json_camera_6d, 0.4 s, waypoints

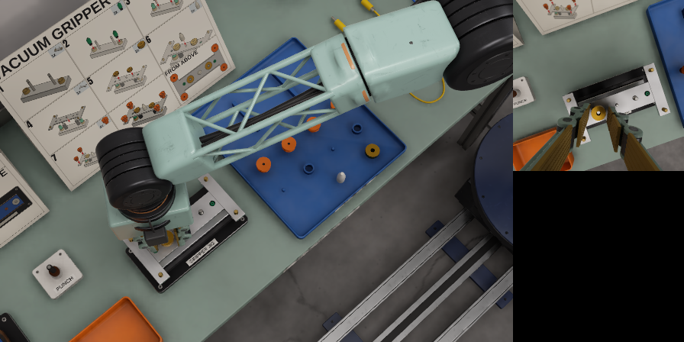R -162 117 1241, 0 35 94, 97 -21 8, 36. Base. Camera 1301, 0 -36 -93
{"arm": {"position": [-0.162, 0.117, 1.241], "rotation": [-0.226, -0.911, 0.345, 0.974, -0.212, 0.079], "gripper": 0.036}, "base": [0.000, 0.000, 0.000]}

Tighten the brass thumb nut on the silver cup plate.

{"arm": {"position": [-0.161, 0.116, 1.241], "rotation": [-0.764, -0.601, 0.234, 0.645, -0.713, 0.275], "gripper": 0.036}, "base": [0.000, 0.000, 0.000]}
